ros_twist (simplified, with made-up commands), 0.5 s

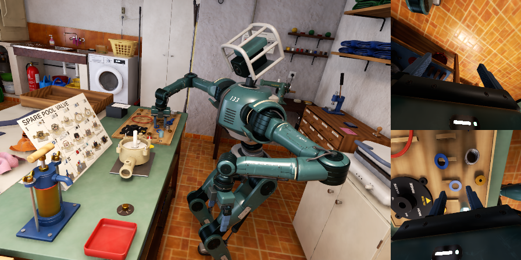R 377 -360 881, -4 -19 -98, -99 17 0, 47. L 281 403 854, 0 0 -100, 0 100 0, 110. Base. Camera 602 989 1437, -30 -87 -38, -95 27 12

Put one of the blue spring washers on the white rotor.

right_twist: {linear: {x: 0.000, y: -0.001, z: -0.010}, angular: {x: 0.00, y: 0.00, z: 0.02}}
right_gripper: {position: 0.047}
left_twist: {linear: {x: 0.000, y: 0.000, z: 0.000}, angular: {x: 0.00, y: 0.00, z: 0.00}}
left_gripper: {position: 0.110}
cmd_vel: {linear: {x: 0.000, y: 0.000}, angular: {z: 0.000}}
